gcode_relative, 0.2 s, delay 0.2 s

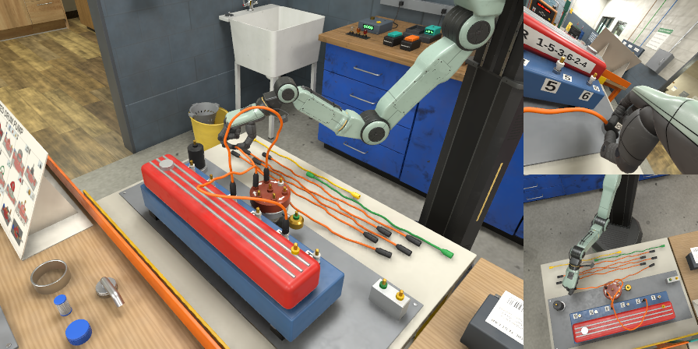R 803 -82 923, 27 -2 -96, 96 -10 27, 3, tips 22 40 128, 25 69 132, 8 53 76, -14 51 68. Base. Camera 982 1008 1618, -20 -78 -59, -97 25 -1

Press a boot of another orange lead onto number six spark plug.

G91 G1 X13.1 Y12.0 Z20.0 A11.4 B-2.3 C-6.6 S0.0
M100 (thumb) -0.3 -4.4 2.3
M100 (index) -0.2 2.9 2.5
